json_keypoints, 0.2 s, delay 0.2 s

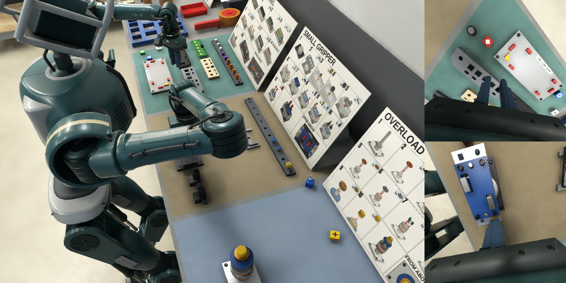R 305 -24 97, 1 0 -100, 100 -1 1, 0. L 349 447 109, 0 0 -100, -52 86 0, 20. Base. Camera 201 -889 938, 14 71 -69, 96 -26 -7
{"right": {"points": [304.1, -24.1, 217.3, 294.8, -24.4, 97.3, 314.8, -24.6, 97.4]}, "left": {"points": [348.7, 446.9, 229.3, 338.7, 464.1, 109.3, 359.3, 430.1, 109.3]}, "base": [0.0, 0.0, 0.000]}

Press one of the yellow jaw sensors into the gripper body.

{"right": {"points": [303.9, -25.1, 216.1, 293.7, -24.8, 96.1, 313.7, -24.9, 96.1]}, "left": {"points": [349.7, 447.5, 229.2, 339.5, 464.5, 109.2, 360.1, 430.6, 109.2]}, "base": [0.0, 0.3, 0.000]}
